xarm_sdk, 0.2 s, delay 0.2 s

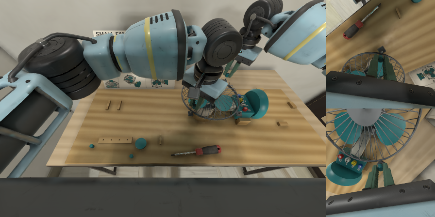R 621 -284 190, 0 1 -100, 71 70 1, 13. L 450 -112 188, -1 0 -100, 70 71 0, 13. Base. Head 0 55. Camera 202 0 515, 58 0 -82, 0 -100 0
right.set_servo_cartesian([621.1, -283.7, 189.8, 179.5, -0.1, 134.8])
right.set_gripper_position(103)
left.set_servo_cartesian([450.0, -112.4, 188.3, -179.7, -0.2, 135.2])
left.set_gripper_position(102)
base.move(0.0, 0.0, 0.0)
head.move(0.1, 54.7)

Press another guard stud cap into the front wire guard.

right.set_servo_cartesian([626.3, -289.6, 181.8, 179.5, -0.1, 134.8])
right.set_gripper_position(0)
left.set_servo_cartesian([445.8, -106.9, 181.8, -179.7, -0.2, 135.0])
left.set_gripper_position(3)
base.move(0.0, -0.2, 0.0)
